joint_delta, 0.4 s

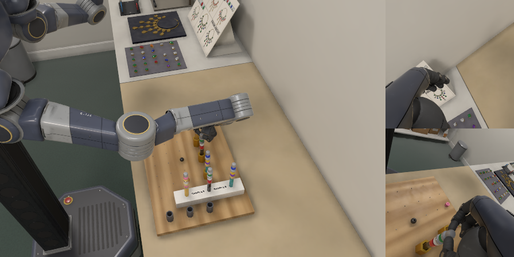R joints 14 80 -90 24 121 -97 -110, 573 -133 148, -5 0 -100, -52 85 3, 2, tips 18 34 106, 18 58 108, 7 45 64, -10 42 58, -22 41 52. L joints 47 77 -28 93 52 -115 13, 505 340 416, 0 0 -100, -100 0 0, 96, tips 15 12 123, 21 -106 124, 4 -106 125, -13 -107 122, -28 -104 102. Torso joints 627. Base. Camera 390 -814 974, 14 65 -74, 97 -23 -1

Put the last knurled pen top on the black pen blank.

R726487463864464850974498t501503499i500495498m500500500r500501498l500500500 L500500500499500501499500 B500500500
